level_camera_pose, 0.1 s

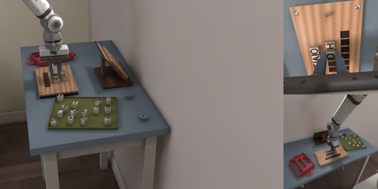R -325 689 1351, -1 100 0, -95 -1 -30, 19. Base. Camera 1596, 2 49 87, 100 -5 0
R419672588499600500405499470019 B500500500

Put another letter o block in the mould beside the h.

R419673588499600500405499470009
